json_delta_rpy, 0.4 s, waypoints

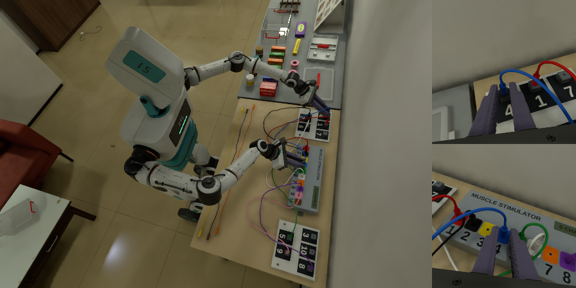R 674 37 77, 74 18 -65, 24 -97 0, 20. L 768 380 55, 76 -16 -63, -20 -98 0, 20. Base. Camera 594 -500 1129, -28 45 -85, 95 28 -17

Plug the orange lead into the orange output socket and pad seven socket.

{"right": {"position": {"x": -83.3, "y": -63.7, "z": 54.7}, "rotation": {"roll": -14.6, "pitch": 13.7, "yaw": 10.4}}, "left": {"position": {"x": -86.7, "y": 10.0, "z": 57.4}, "rotation": {"roll": 14.8, "pitch": 14.5, "yaw": -11.5}}}
